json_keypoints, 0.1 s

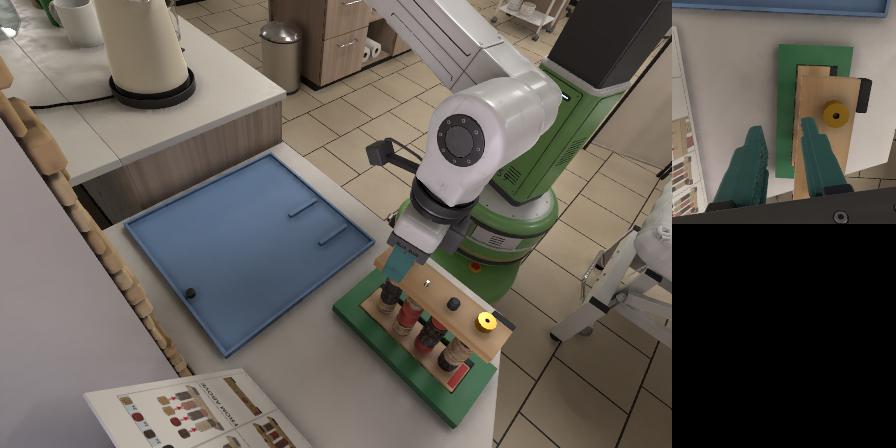R 754 313 958, 6 -6 -100, -87 -49 -2, 30. Base. Camera 1004 497 1366, -38 -52 -77, -88 47 11
{"arm": {"points": [746.4, 320.4, 1077.7, 775.7, 325.4, 958.7, 731.7, 300.8, 957.5]}, "base": [0.0, 0.0, 0.000]}

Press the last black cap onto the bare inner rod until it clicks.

{"arm": {"points": [779.2, 282.0, 1078.2, 813.2, 286.1, 960.5, 773.7, 254.8, 958.8]}, "base": [0.2, 0.1, 0.000]}
